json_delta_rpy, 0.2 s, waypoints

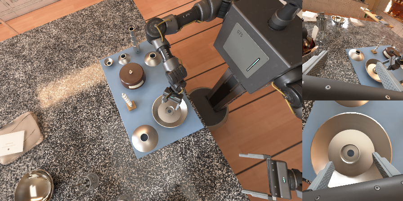R 496 4 106, 27 20 -94, 59 -81 0, 88. L 421 432 405, 80 -47 -38, -48 -87 7, 110. Camera 655 245 1031, -6 -33 -94, -91 41 -8

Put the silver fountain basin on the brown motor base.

{"right": {"position": {"x": -1.3, "y": 11.2, "z": -3.2}, "rotation": {"roll": 0.2, "pitch": -0.1, "yaw": 2.0}}, "left": {"position": {"x": -0.1, "y": 0.0, "z": 0.1}}}
